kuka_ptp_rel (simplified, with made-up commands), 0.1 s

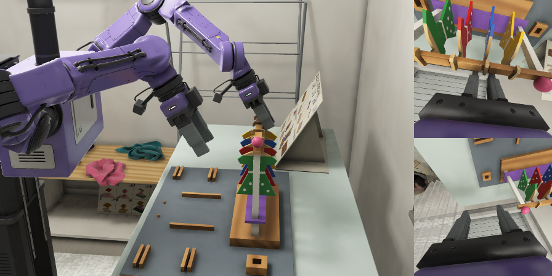R joints 155 63 49 131 68 90 -141, 458 -234 355, 50 -4 -86, 8 100 0, 60. L joints 135 13 45 90 -54 -56 73, 618 62 294, 49 -4 -87, 8 100 0, 22. Torso joints 735. Base. Camera 521 -1157 740, -5 93 -37, 100 5 -1

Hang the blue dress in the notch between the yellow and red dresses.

L: PTP_REL {A1 0.72, A2 0.31, A3 0.16, A4 0.56, A5 0.42, A6 -0.42, A7 0.10}
